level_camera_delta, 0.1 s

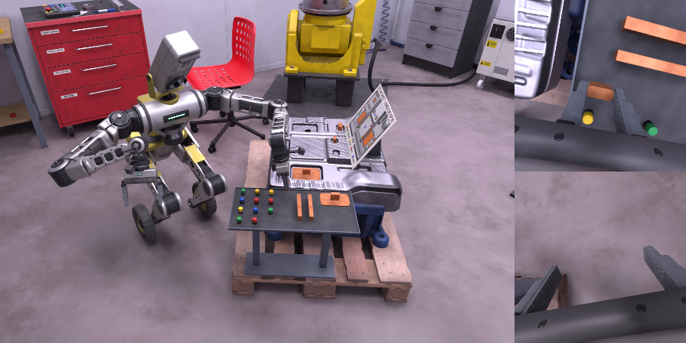R -417 892 1093, 4 89 -45, -100 0 -9, 110. L 116 957 1294, 20 98 -1, -6 0 -100, 33. Base. Camera 1505, 0 57 82, 100 1 0

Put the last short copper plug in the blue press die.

L506499508500500500467 B500500500
